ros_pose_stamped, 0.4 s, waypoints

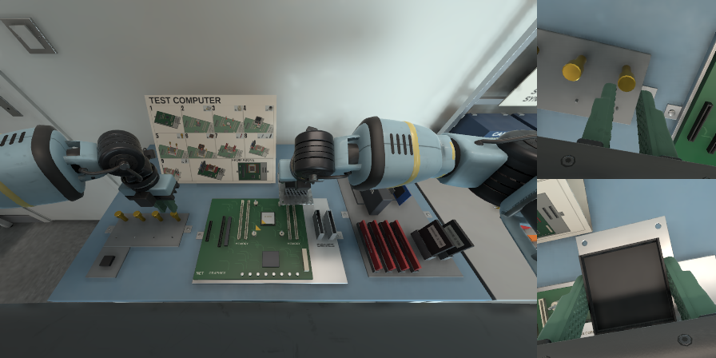R 517 -80 121, 47 1 -88, 2 -100 0, 66. L 447 288 78, 0 -1 -100, 0 -100 1, 21. Base. Head 0 50. Camera 181 0 525, 64 0 -77, 0 -100 0
right_pose: {position: {x: 0.5172, y: -0.0796, z: 0.1212}, orientation: {x: -0.970, y: -0.011, z: -0.242, w: 0.001}}
right_gripper: {position: 0.0658}
left_pose: {position: {x: 0.4467, y: 0.2879, z: 0.0784}, orientation: {x: 1.000, y: 0.000, z: 0.000, w: 0.004}}
left_gripper: {position: 0.0207}
base: {forward: 0.0000, left: 0.0000, turn_left: 0.000}
head: {pan: 0.000, tilt: 0.874}

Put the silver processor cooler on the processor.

right_pose: {position: {x: 0.4546, y: -0.0124, z: 0.1152}, orientation: {x: -0.970, y: -0.005, z: -0.242, w: 0.000}}
right_gripper: {position: 0.0558}
left_pose: {position: {x: 0.4466, y: 0.2880, z: 0.0784}, orientation: {x: 1.000, y: 0.000, z: 0.000, w: 0.004}}
left_gripper: {position: 0.0202}
base: {forward: -0.0001, left: 0.0000, turn_left: 0.000}
head: {pan: 0.002, tilt: 0.874}
